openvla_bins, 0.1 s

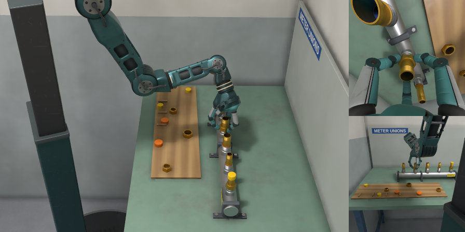R 189 37 1679, 0 80 60, -58 -49 65, 33, tips 0 -24 152, 22 13 151, -21 12 152. Base. Camera 1960, 0 -80 -60

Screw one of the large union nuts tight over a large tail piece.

128 128 128 128 131 130 31 128 125 130 130 130 129 124 131 130 128 128 128
